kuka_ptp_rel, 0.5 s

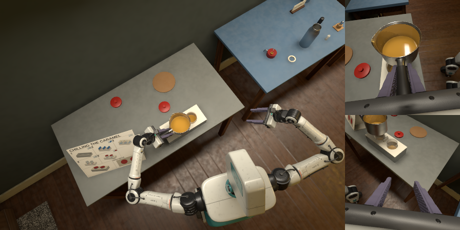R joints 66 84 -42 122 -71 71 -11, 433 -251 264, 42 52 -75, 78 -63 0, 64. L joints 51 67 -35 101 -72 78 -42, 489 253 187, 23 -64 -73, -94 -35 1, 27. Torso joints 384. Base. Camera 84 215 1630, 33 -1 -94, -25 -97 -8

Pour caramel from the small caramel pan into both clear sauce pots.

R: PTP_REL {A1 -0.13, A2 0.11, A3 -0.05, A4 -0.19, A5 0.11, A6 -0.06, A7 -0.32}
L: PTP_REL {A1 -0.02, A2 -0.32, A3 -0.06, A4 -0.42, A5 0.22, A6 0.12, A7 -0.08}
L: GRIP(0.3)
SET_base({forward 29.7, left -2.0, turn_left -8.60})
